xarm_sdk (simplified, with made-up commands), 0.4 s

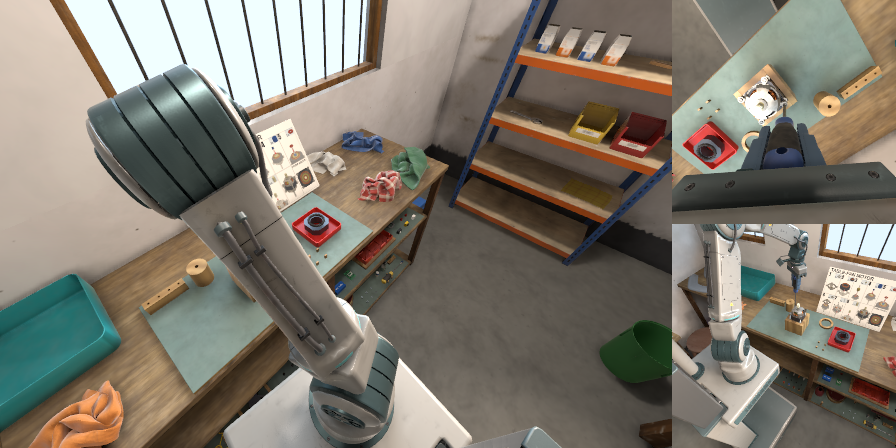R 537 31 293, -1 1 -100, 44 90 0, 31. Base. Camera -15 100 781, 53 -43 -73, -63 -77 0
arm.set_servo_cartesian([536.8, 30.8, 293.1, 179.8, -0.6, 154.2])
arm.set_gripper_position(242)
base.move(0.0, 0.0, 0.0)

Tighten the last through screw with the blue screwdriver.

arm.set_servo_cartesian([538.1, 32.9, 291.0, 180.4, -0.8, 104.2])
arm.set_gripper_position(165)
base.move(0.1, 0.0, 0.0)
